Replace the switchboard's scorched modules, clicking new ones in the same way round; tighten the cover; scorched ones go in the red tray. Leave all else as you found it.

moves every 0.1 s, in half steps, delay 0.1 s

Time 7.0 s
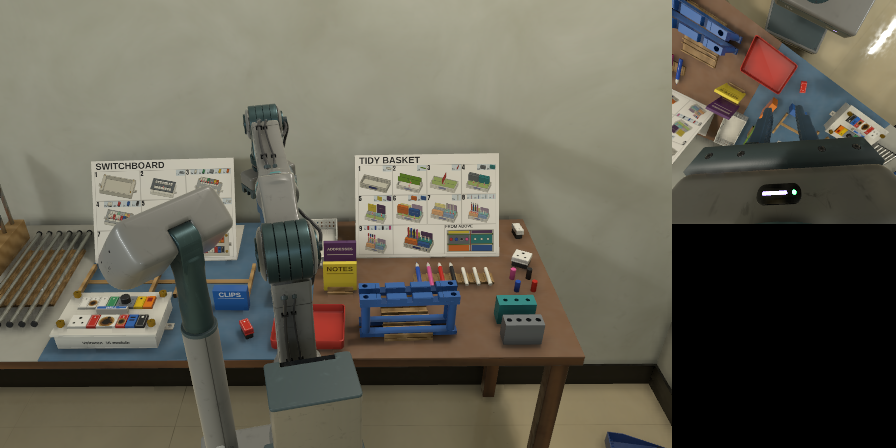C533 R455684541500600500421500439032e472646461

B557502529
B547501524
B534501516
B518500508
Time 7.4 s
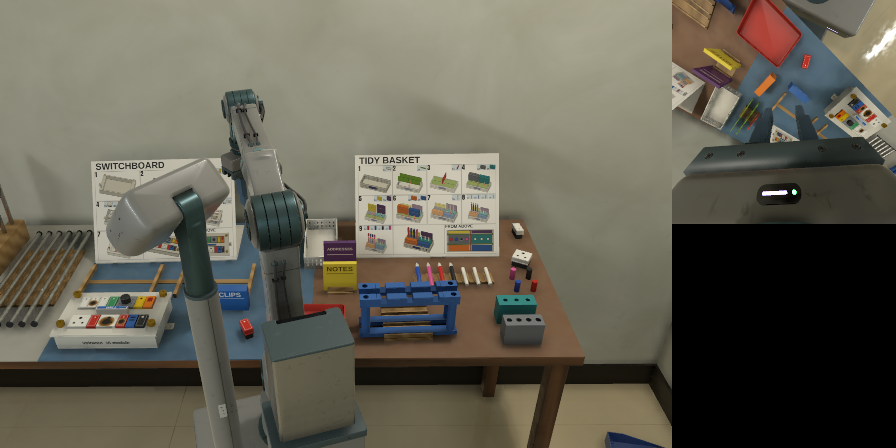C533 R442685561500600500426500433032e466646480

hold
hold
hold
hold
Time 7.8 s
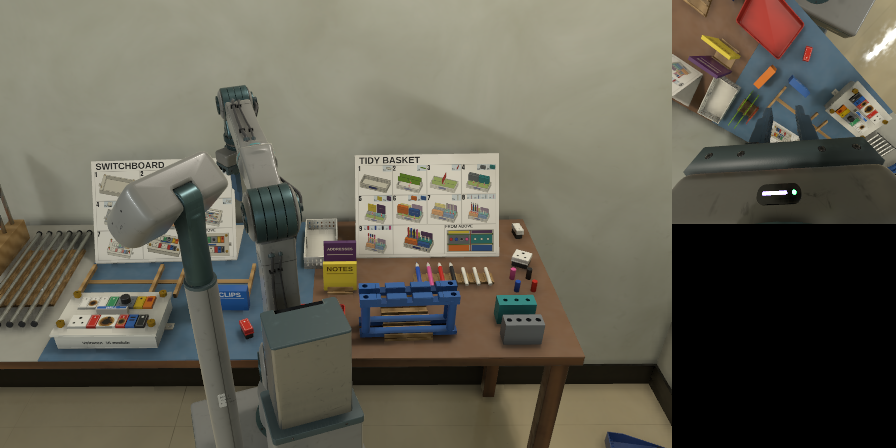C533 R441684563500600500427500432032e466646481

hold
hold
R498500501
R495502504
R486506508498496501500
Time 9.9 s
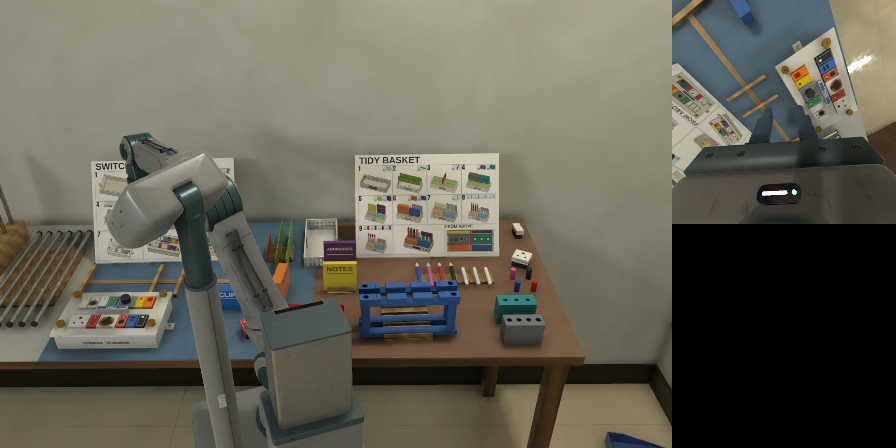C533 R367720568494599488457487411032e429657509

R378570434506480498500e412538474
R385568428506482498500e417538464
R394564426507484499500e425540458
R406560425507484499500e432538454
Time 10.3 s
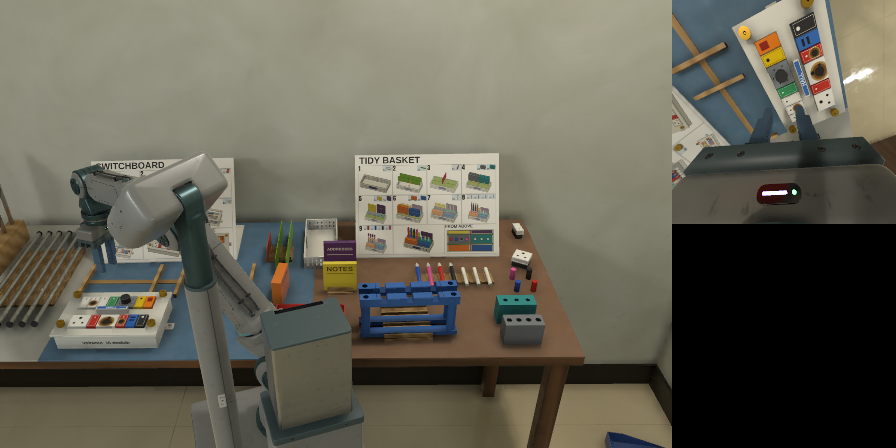C533 R343734554498600492469492405032e412665503

R417552426507484499500e441536452
R429546428509484498500e449532453
R440540435507486499500e459528456
R452534444507490499500e469524461
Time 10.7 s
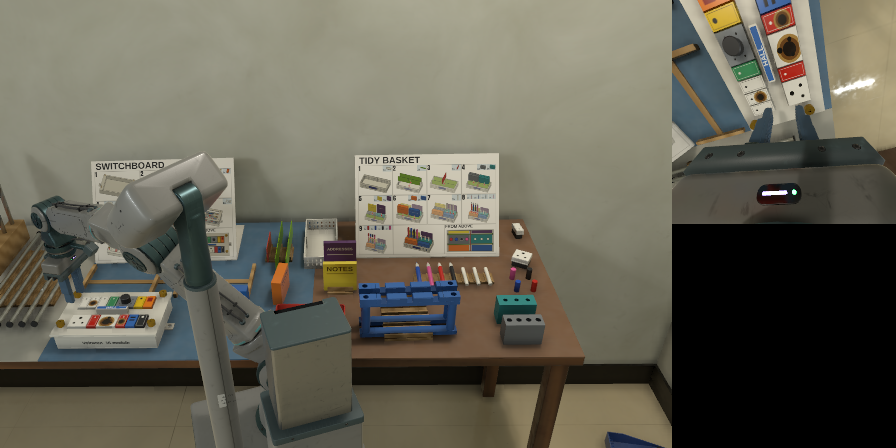C533 R328744540500600497479497402032e401672493

R464526455506492501500e476520468
R474518467503494500500e484514477
R485512481503496500500e492508486
R494504492e498502494
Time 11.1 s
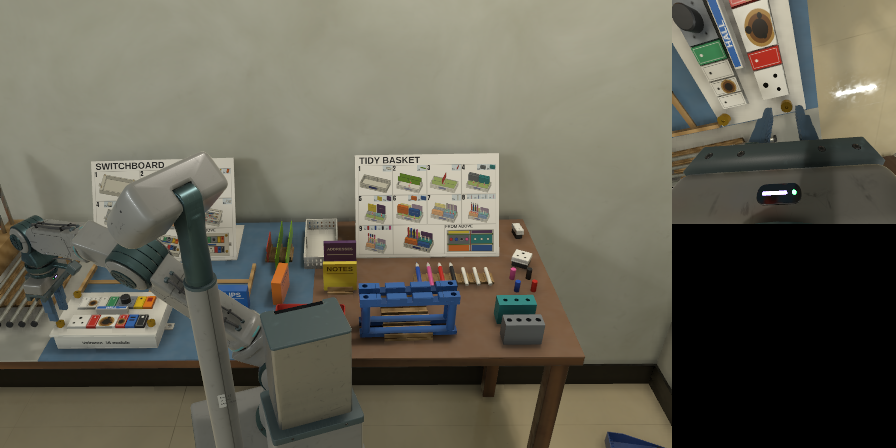C533 R322748533500600500483500401032e397675488

Re500502497
hold
hold
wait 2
R503512500498516501500
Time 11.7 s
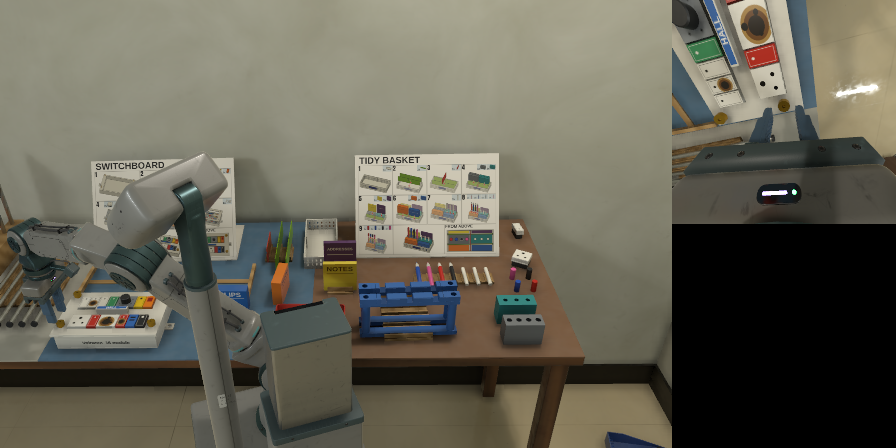C533 R322748532500600500484500401032e397675488

R503524500498530501500
R502532499500526500500
R499530498
R502520499
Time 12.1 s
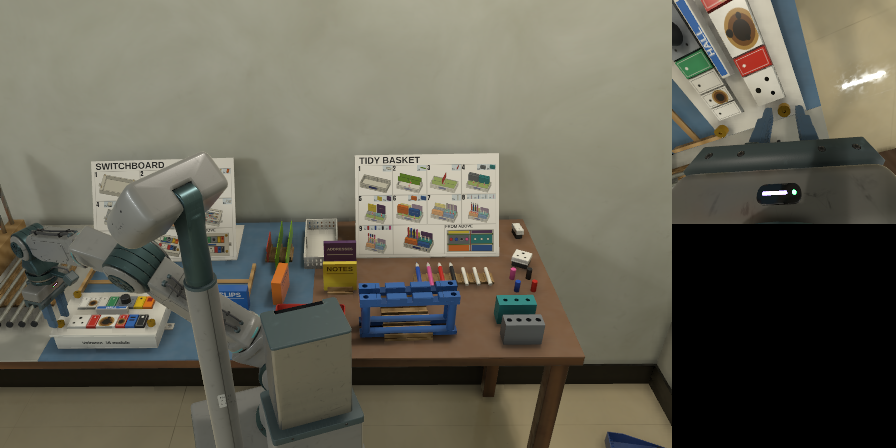C533 R323754532500600500469500405032e396677487

R501508502500492500468
R501500502500452500500
R500498500500404500500
R500498500500376500500
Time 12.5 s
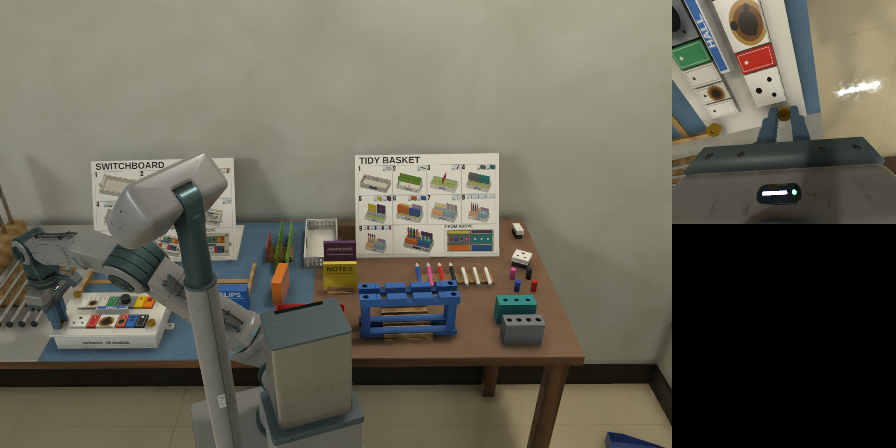C533 R323755532500600500500500400018e397676489

R500498500499370498500
R500498500499370498500
R500498500500370500500
R500498500500370500500
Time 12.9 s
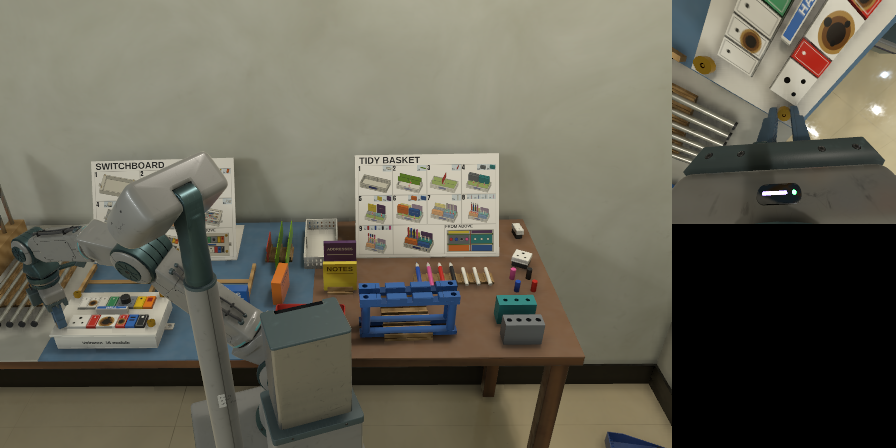C533 R323755532500600500578500437018e399674495

R500498500500372500500
R502500499499372498500
R503500500499370498500
R503500500499370498500
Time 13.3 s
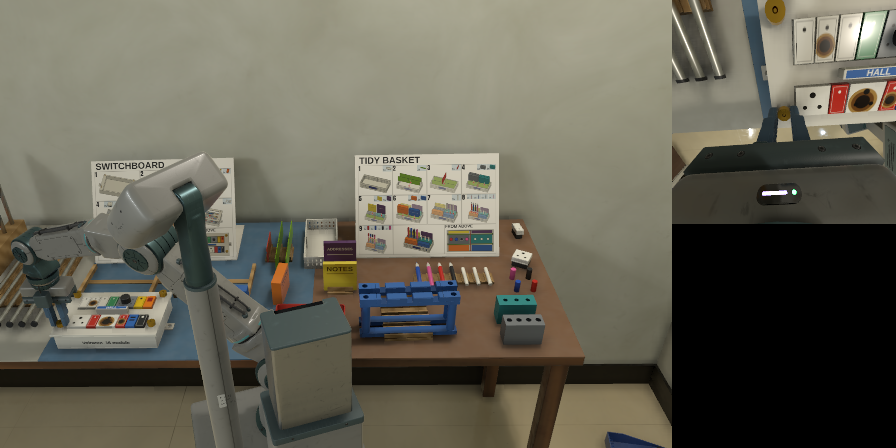C533 R322755532500600500598500522018e402673501

R503500500499370498500
R503500500499370498500
R503500500499370498500e508500522
R503500500499372498500
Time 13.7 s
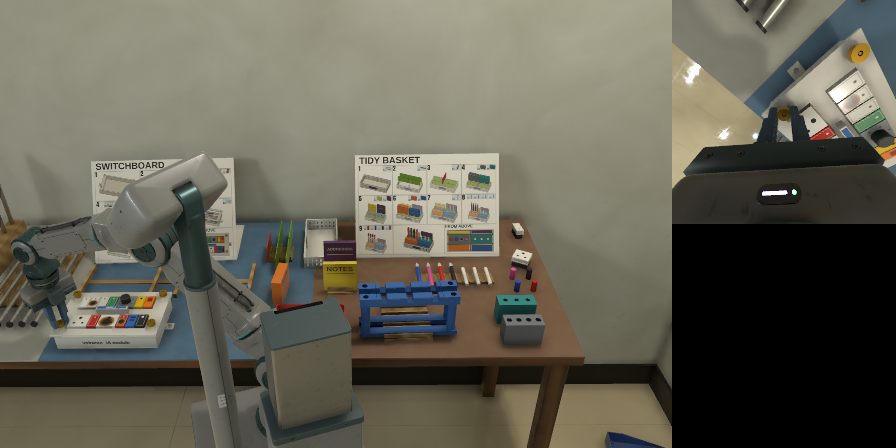C533 R322755532500600500544500590018e404673506

R504500502499372498500
R504500502500370497500
R504500502502370499500
R504500502502370499500
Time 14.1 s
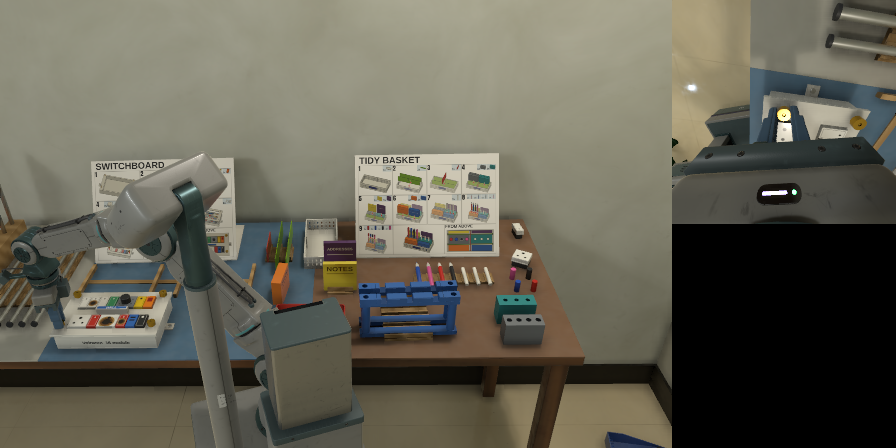C533 R322754532500600500458500591018e405673511

R503500503499372498500
R503500503499372498500
R503500503499372498500
R504502505502370499500
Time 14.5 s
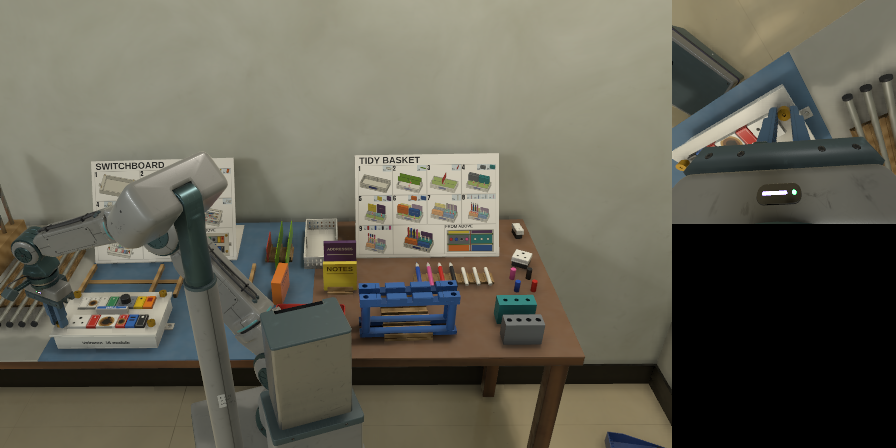C533 R322754532500600499403500524017e407675517

R504502505502370499500
R504502505500370500500
R504502505499380498500
R501502504502420499500
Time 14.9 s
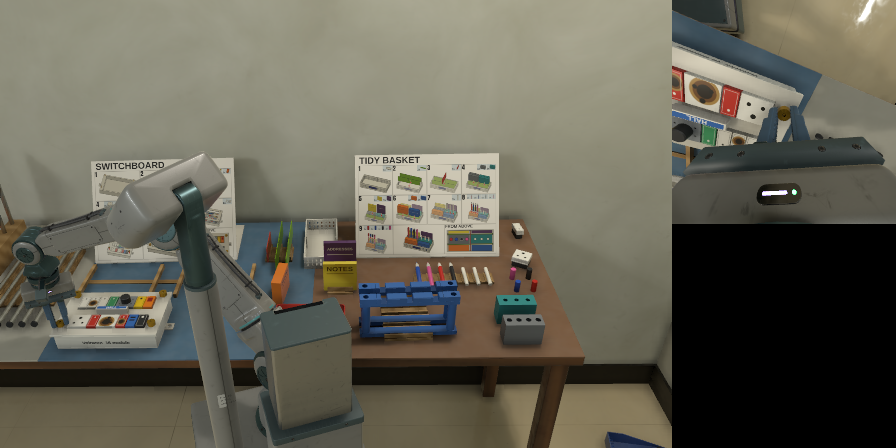C533 R322754532500600499420499440017e408677523

hold
R501502504500494500500
hold
hold
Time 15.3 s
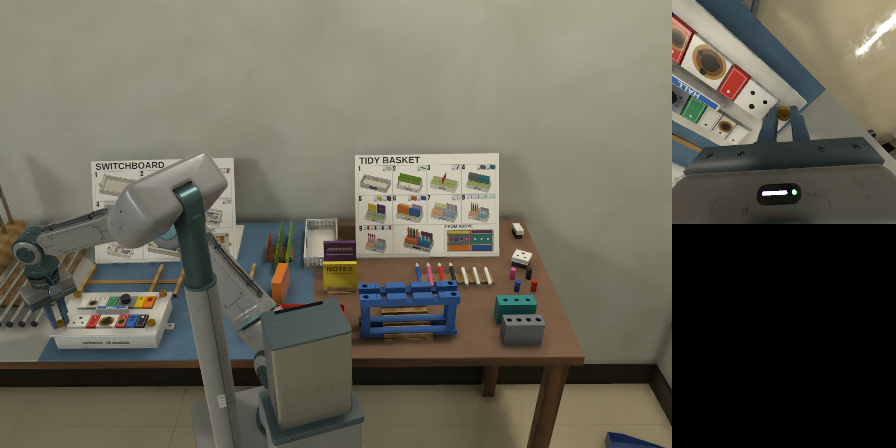C533 R322754532500600499430499429017e408677524

hold
R501500504500552500515
R501496504500602500500
R500494500500630500500
R502496499500630500500
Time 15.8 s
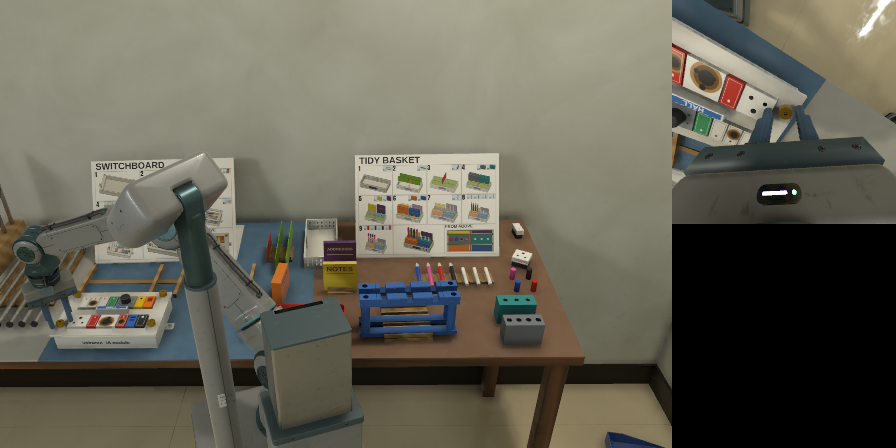C533 R323754533500600499406500465032e408676521

R502500499500630500500
R502498499500630500500
R500498500500630500500
R500500500500630500500
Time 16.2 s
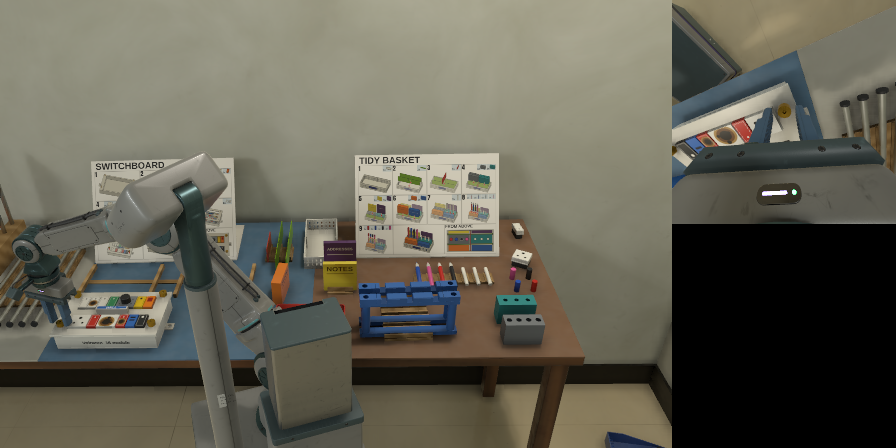C533 R323754532500600499414500551032e406674515

R500500500500630500500
R500500500500628500500
R500498500500628500500e490496465
R500500500500630500500
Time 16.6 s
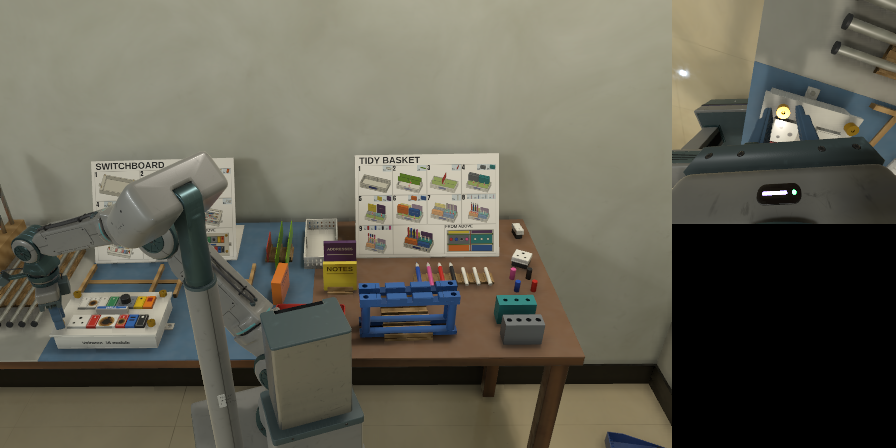C533 R323754533500600499486501599032e405673509

R500498497500630500500
R500500500500630500500
R500500500500630500500
R500500500500630500500
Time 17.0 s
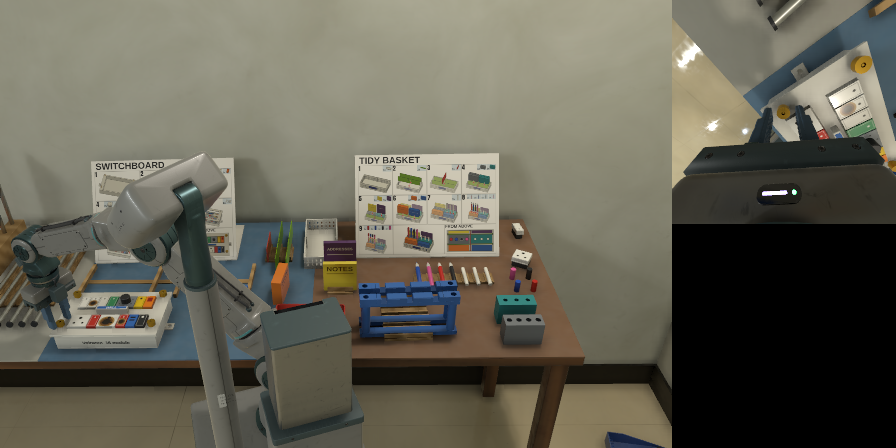C533 R322754532500600499569501573032e403673503

R502500499500630500500
R502500499500630500500
R502502499500628500500
R500502500500628500500
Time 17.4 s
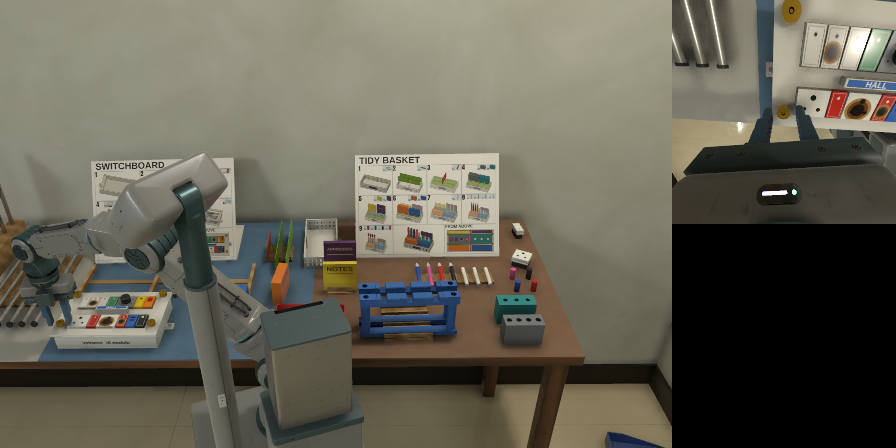C533 R323754532500600499600500491032e401673498

R500504500500630500500
R500504500500630500500
R500502500500630500500
R500500500500614500467
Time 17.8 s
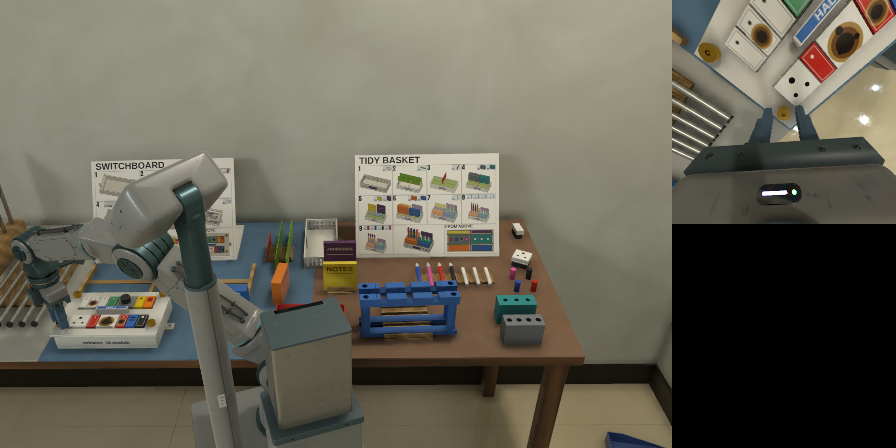C533 R323754532500600499556499417032e398675493

R500500500500530500500
R500500500500438500500
R500498500500382500500e509492518
R500498500500370500500
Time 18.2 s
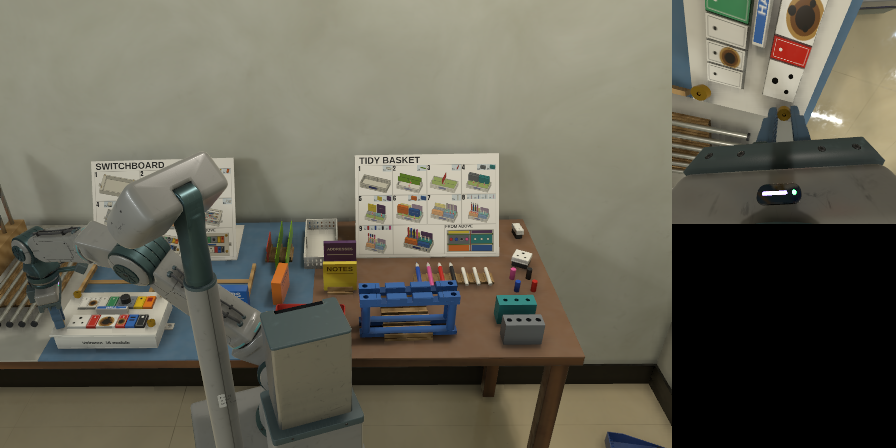C533 R323755532500600499552499414018e399675494

R500500500500370500500
R501500502500370500500
R503500500500370500500
R503500500500370500500
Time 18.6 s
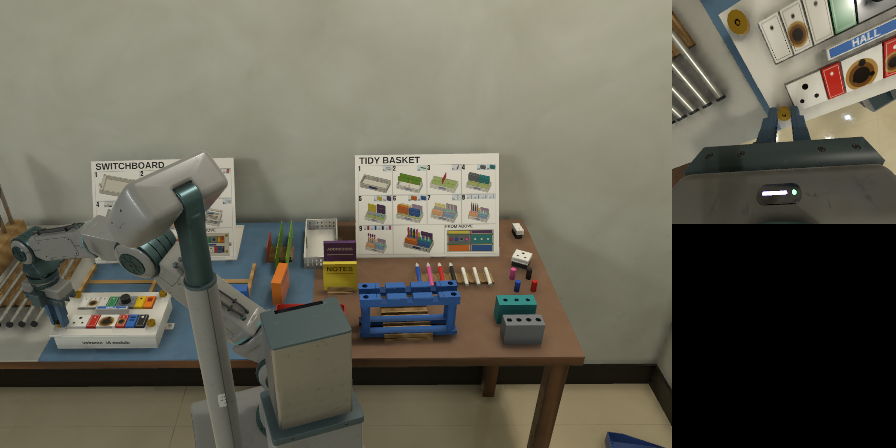C533 R322754532500600500599500487018e401673499

R503500500500370500500
R503500500499370498500
R503500500499370498500
R503500500499370498500
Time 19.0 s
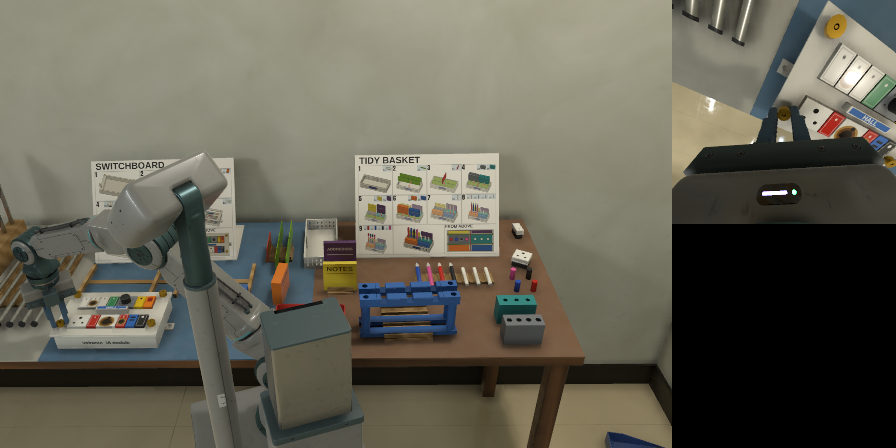C533 R322754532500600500572500570018e403673505

R504500502499370498500
R504500502499370498500
R504500502500372497500
R504500502502372499500
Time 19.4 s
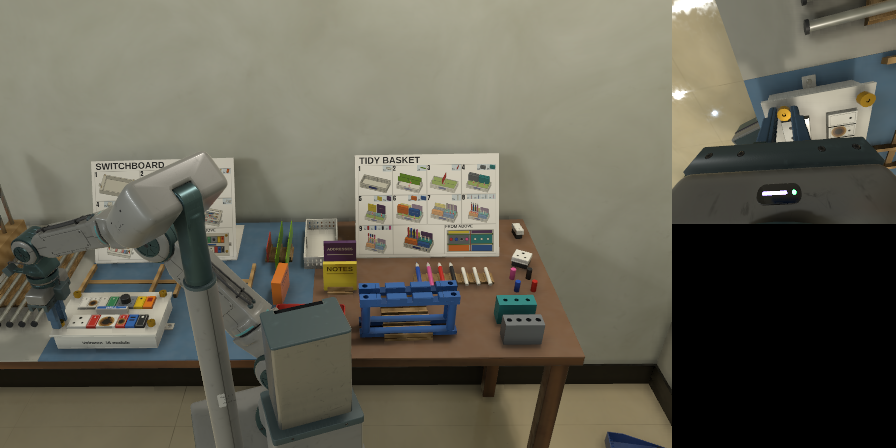C533 R322754532500600500490500600018e405673510

R504500502500370500500
R503500503500370500500
R503500503502370499500
R504500505502370499500e505508522
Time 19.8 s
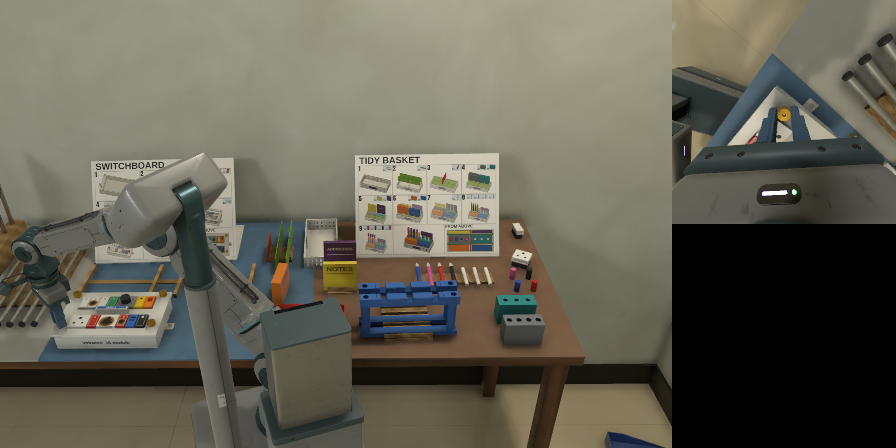C533 R322754532499600499416500555018e407674516

R504500505502370499500
R504500505500372497500
R504500505500372497500
R504500505502378499500
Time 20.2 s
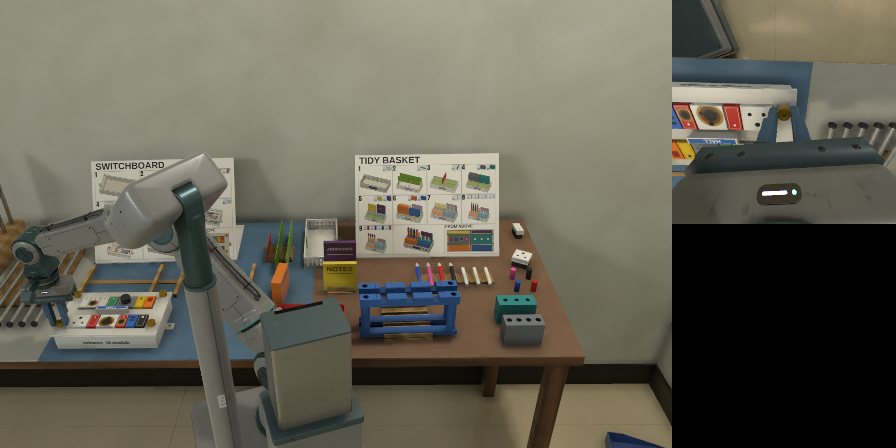C533 R322754532500600499405499469018e408676521

R501500504502420499500
R501500504502466499500
hold
hold
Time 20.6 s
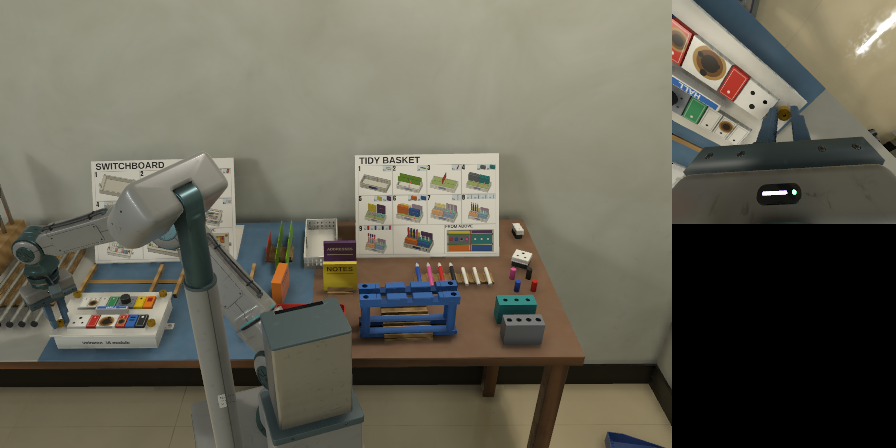C533 R322754532500600499430499429018e408677524

R501498504500552500514
R501496504500602500500
R501496502500630500500
R502498499502630499500
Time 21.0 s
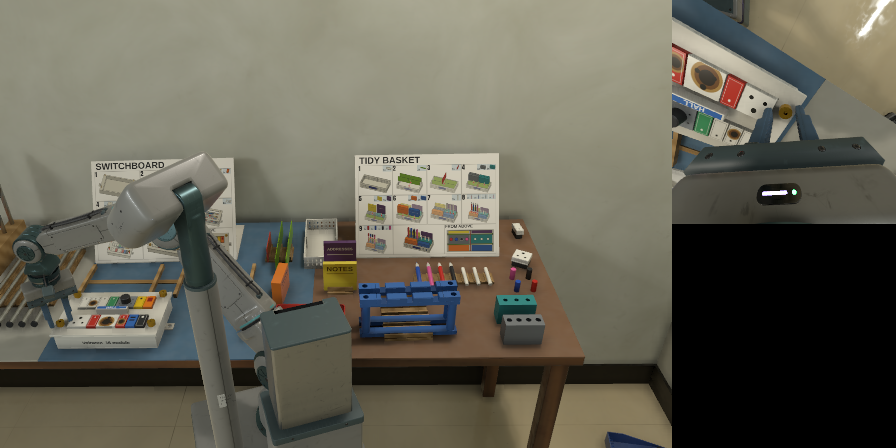C533 R323754533500600499406499465032e408676520

R502498499502630499500
R500498500500630500500
R500500500500630500500
R500500500500630500500
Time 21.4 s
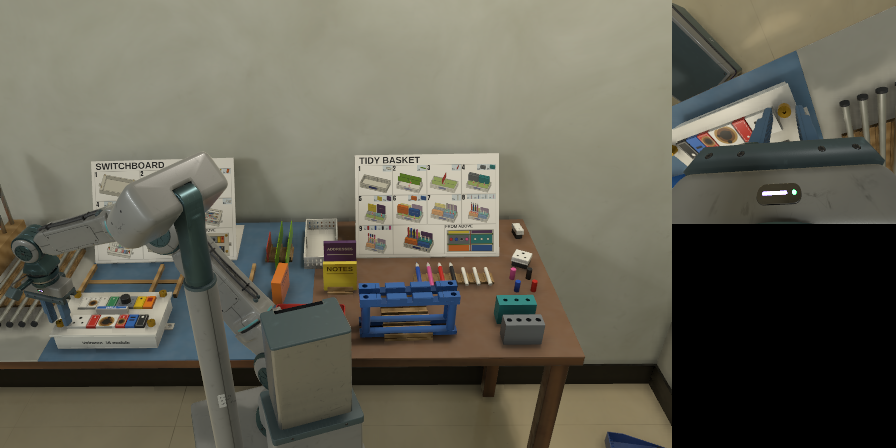C533 R323753533500600499414500552032e406674515

R499498498501628502500
R500498500501628502500
R501500502500630500500
R502500499500630500500
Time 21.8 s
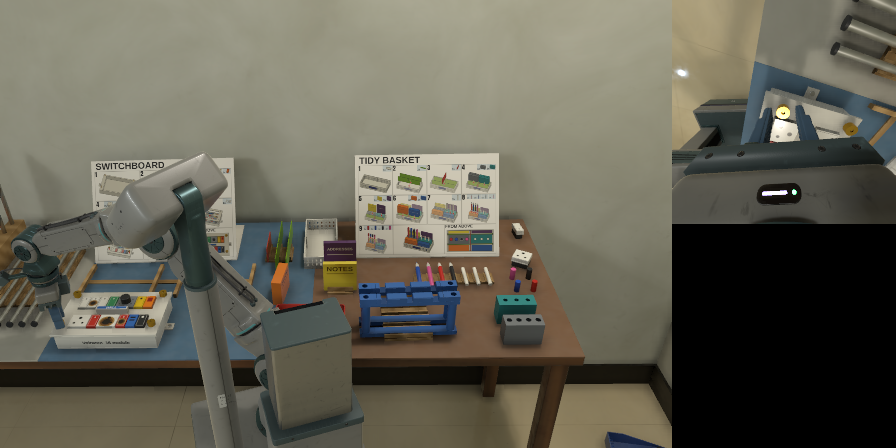C533 R323753532500600500486500599032e405673509

R502500499500630500500
R502500499500630500500
R500500500500630500500
R500500500500630500500e488502466
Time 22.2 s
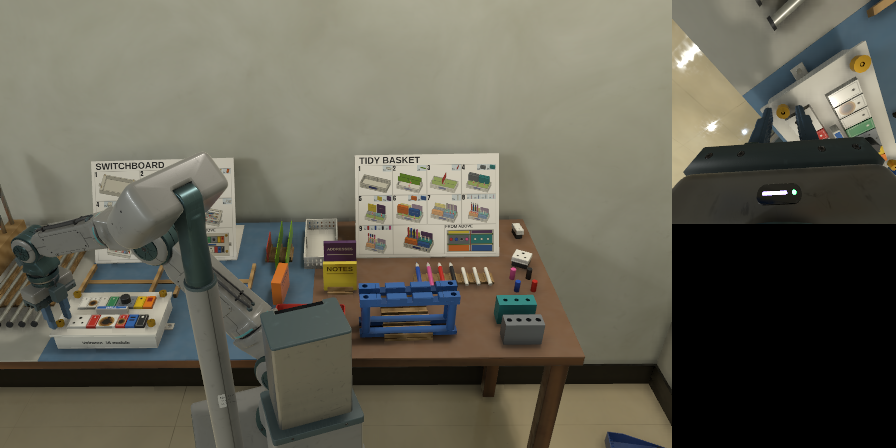C533 R323754532500600500569500572032e403673504

R500500500500628500500
R500500500500628500500
R500500500501630502500
R500502500501630502500
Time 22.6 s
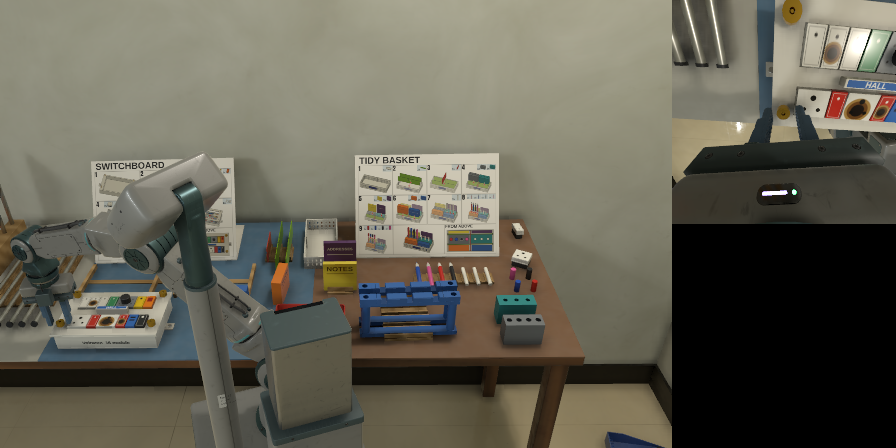C533 R323754532500600500600499492032e401673498

R500504500500630500500
R500504500500630500500
R499502498500630500500
R500500497501612502468
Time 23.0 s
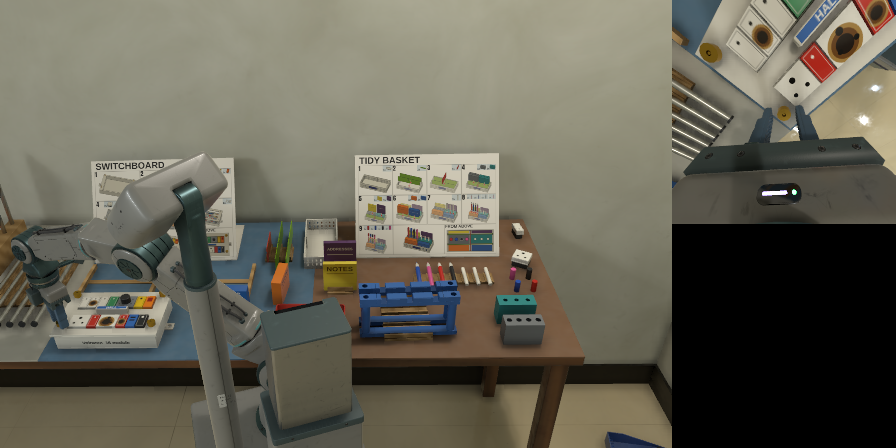C533 R323754532500600500556500417032e398675493

R500500500500530500500
R503498500500438500500
R503498500500382500500
R503498500500370500500
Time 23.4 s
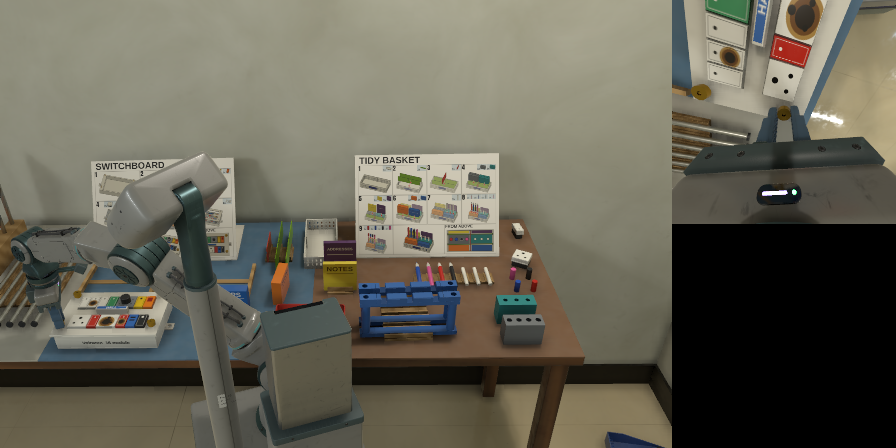C533 R322754532500600500552500414018e399674494

R501498502500368500500
R501498502500368500500
R501498502499370498500
R501498502499370498500e508498522
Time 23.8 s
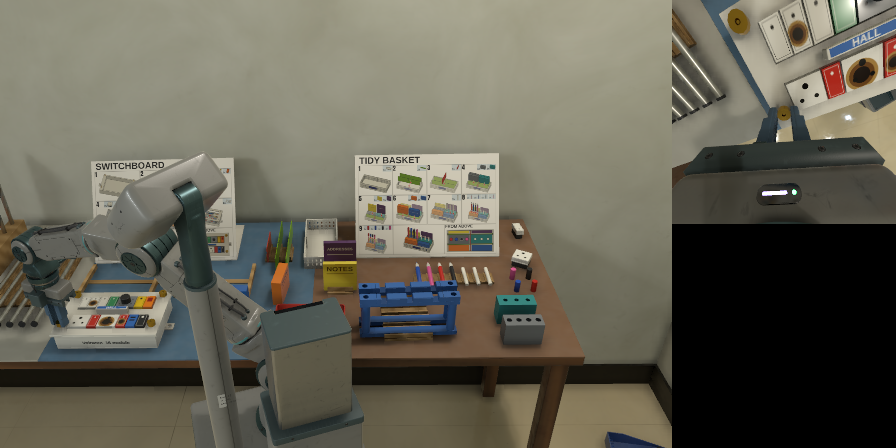C533 R322754532500600500599500488018e401673500

R501498502500370500500
R501498502500370500500
R501498502500370500500
R501498502502370499500
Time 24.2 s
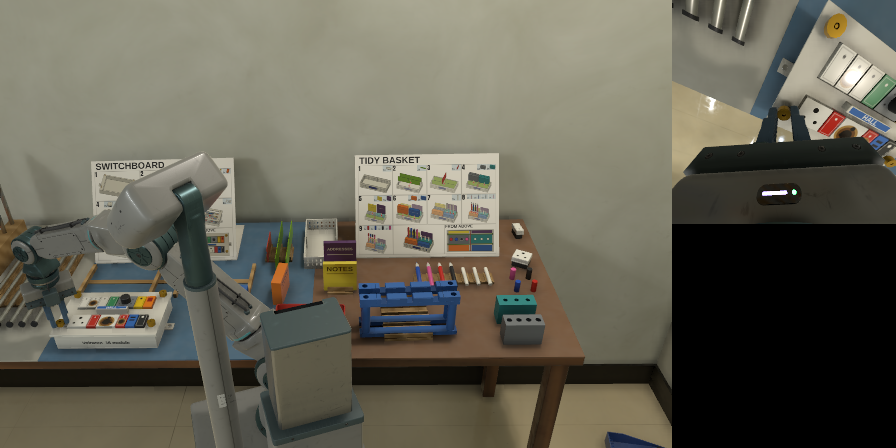C533 R322754532500600500572501570018e403673504

R501498502502370499500
R503500503502372499500
R503500503502370499500
R503500503502370499500
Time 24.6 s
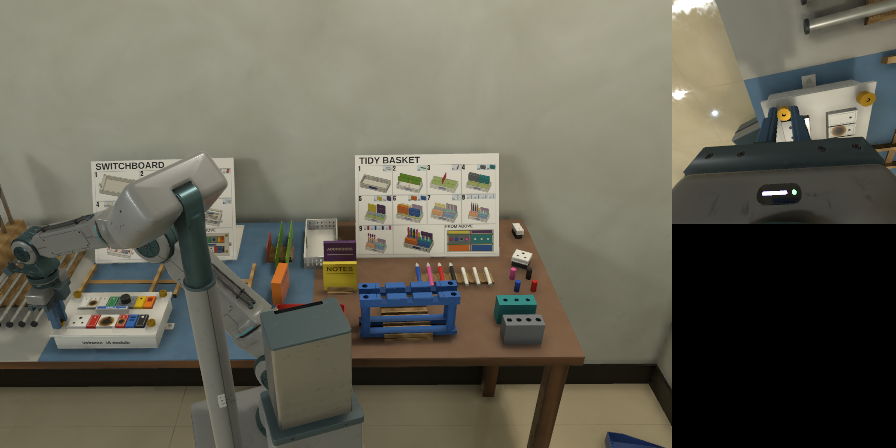C533 R322754532500600500491500600018e405673510

R503500503502370499500
R503500503502370499500
R503500503502370499500
R503500503502370499500
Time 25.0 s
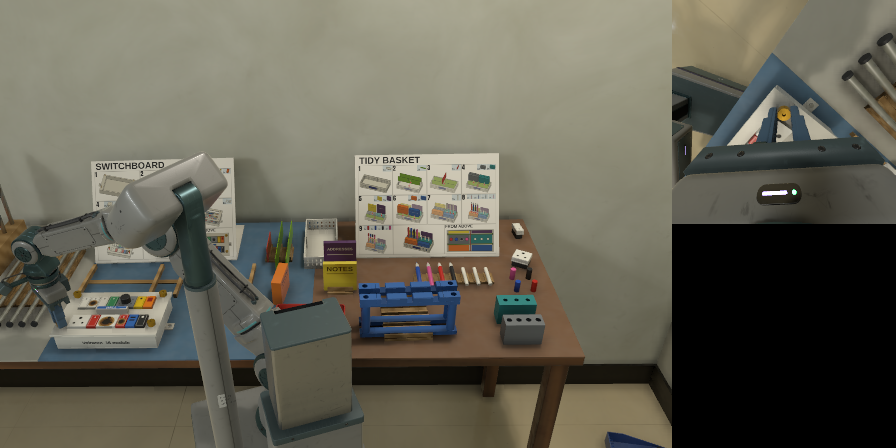C533 R322754532500600500416500554018e407674516

R503500503502372499500
R503500503499372498500
R503500503499370498500
R503500503502378499500
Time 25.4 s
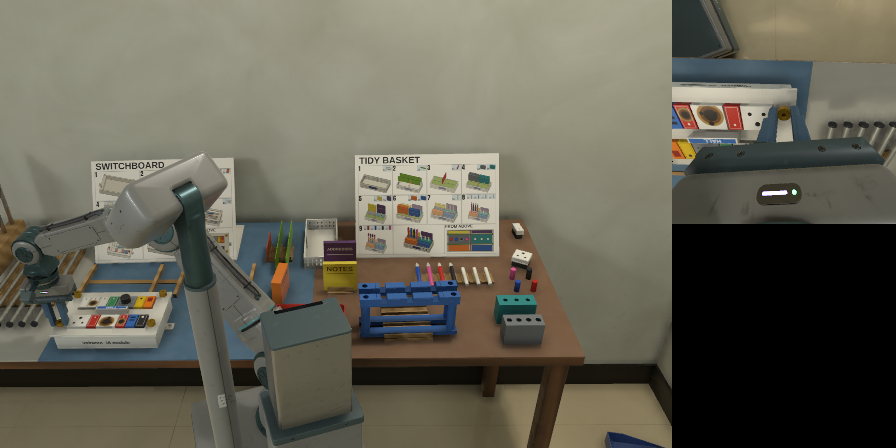C533 R322754532500600499405499469018e408676522

R503500503502420499500
R503500503502466499500
hold
hold
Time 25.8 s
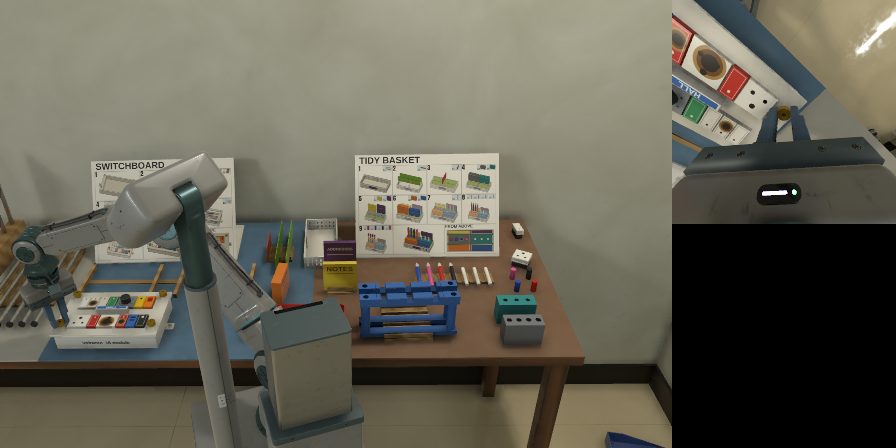C533 R322754532500600500430499429018e409677524

R503498503500552500514
R503496503500602500500
R501496502500628500500
R500498497500630500500
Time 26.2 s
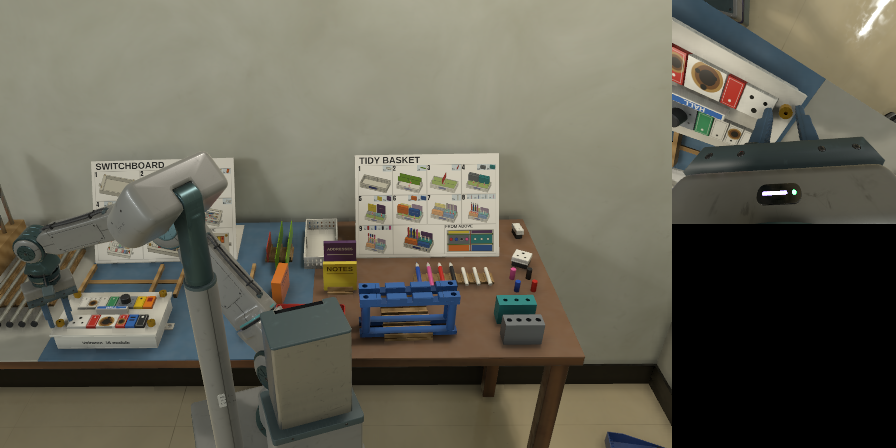C533 R323753533499600499406499465032e408676521

R500498500500630500500
R502498499500630500500
R500500500500630500500
R499500498500630500500
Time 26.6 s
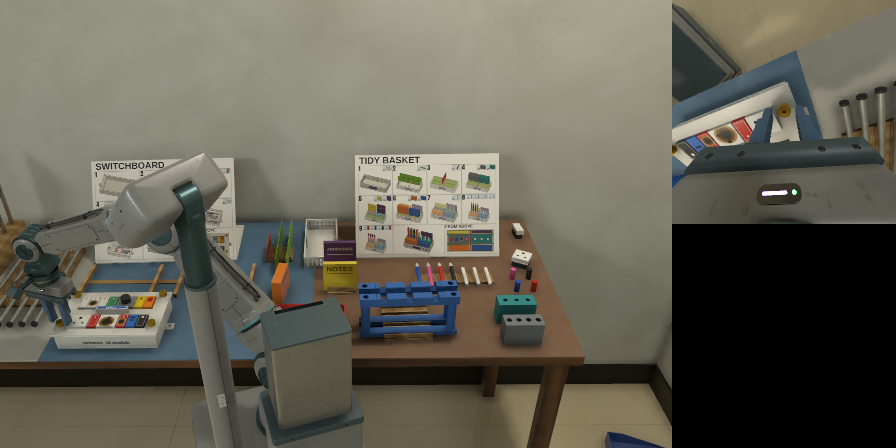C533 R323753533500600499414500551032e407674515

R499498498500630500500
R502498499500630500500e490494465
R502500499500630500500
R500500500500628500500
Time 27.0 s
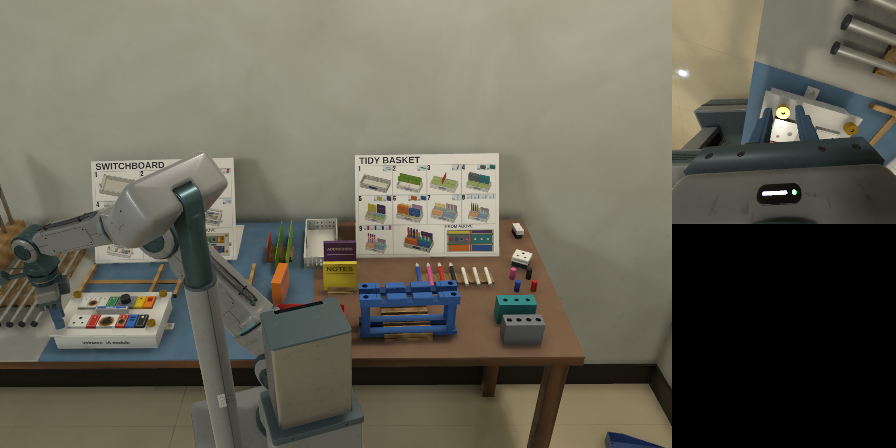C533 R323753533500600500487500599032e405673509

R500500500500628500500
R500500500500630500500
R500500497500630500500
R500500500500630500500
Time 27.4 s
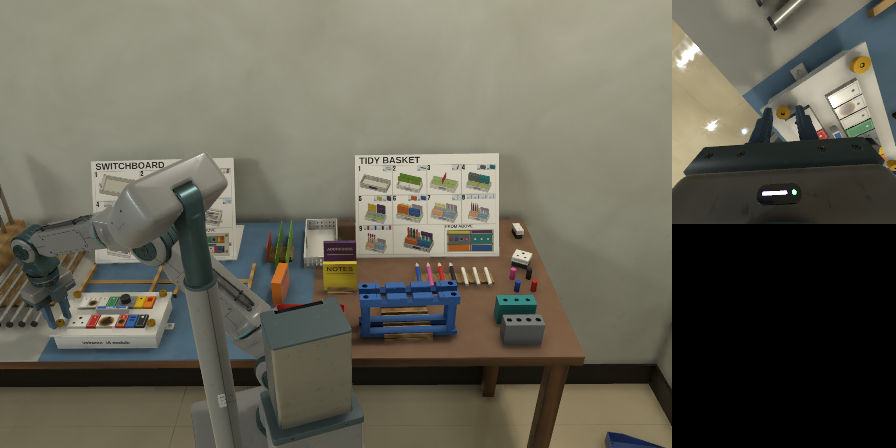C533 R323753532500600500569500572032e403673503

R500500500500630500500
R500500500500630500500
R500500500501630502500
R500502500501628502500
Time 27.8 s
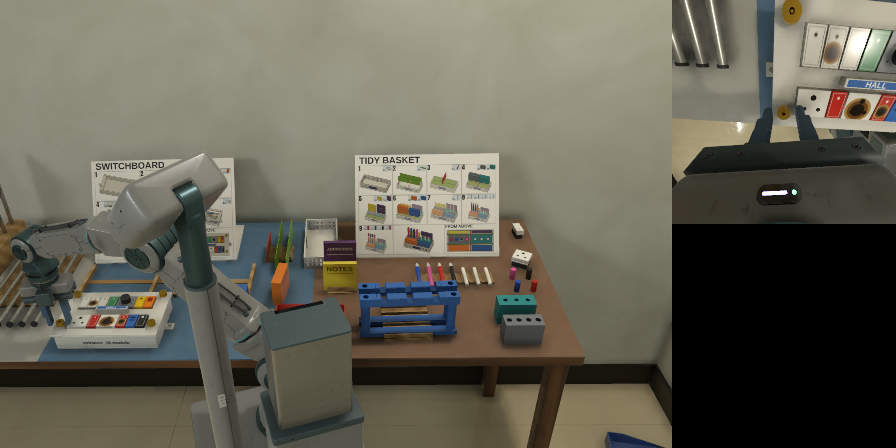C533 R323754532500600499600500491032e401673498

R502502499500628500500
R502504499500630500500
R500502500500630500500e486510467
R500500500500614500468
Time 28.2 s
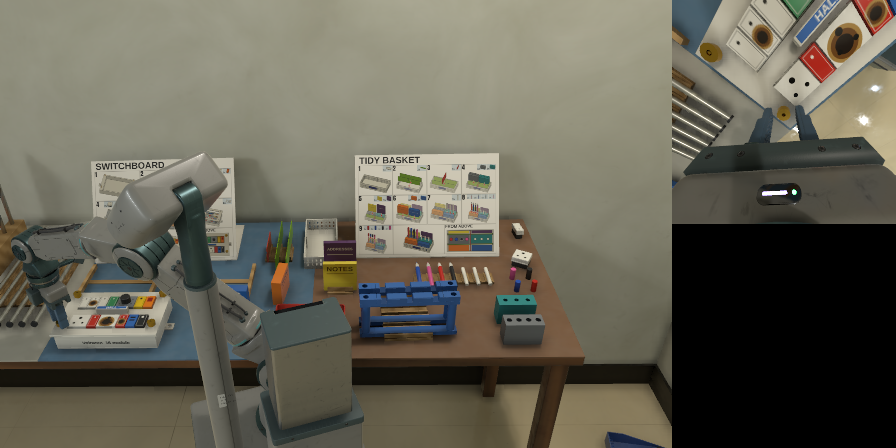C533 R323754532500600500556500417032e398675493

R500500500500530500500
R501498502500438500500
R503498500500382500500
R501498502500370500500
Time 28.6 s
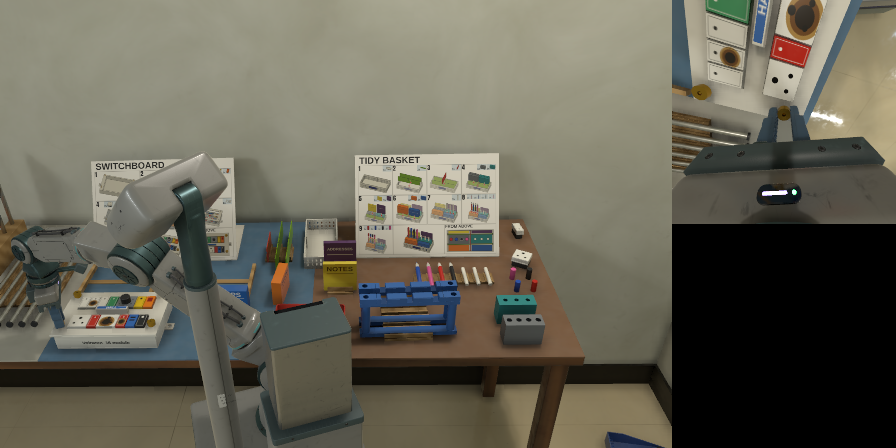C533 R322754532500600499551499414017e399674494

R501498502500368500500
R501498502500368500500
R503500500500370500500
R503500500500370500500
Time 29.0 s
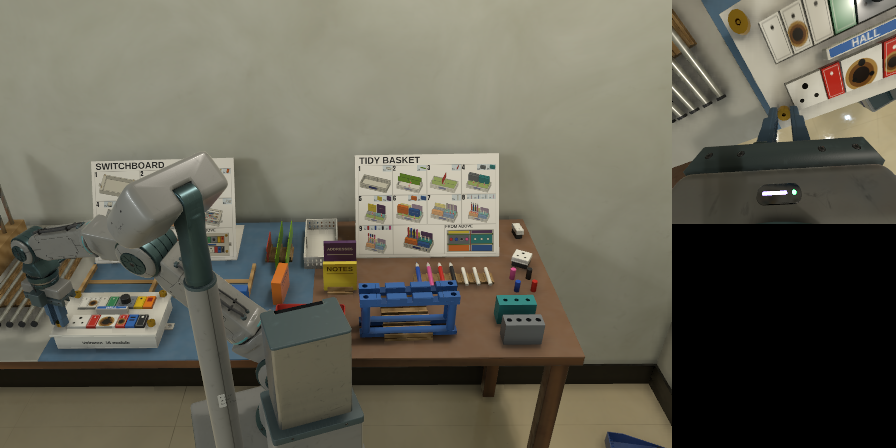C533 R322754532500600500599500488017e401673499

R503500500500370500500
R503500500499370498500
R501500502499370498500
R501500502500370497500
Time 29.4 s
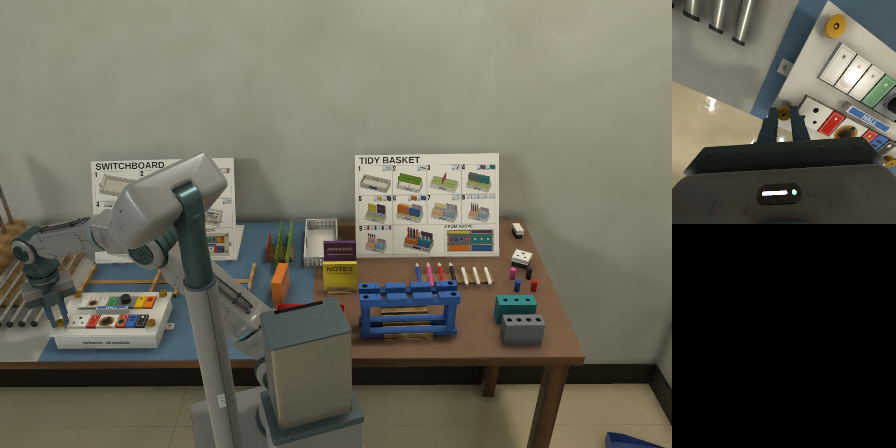C533 R322754532500600500572501570017e403673505

R503500503500370500500
R503500503500370500500
R503500503502370499500
R503500503502372499500
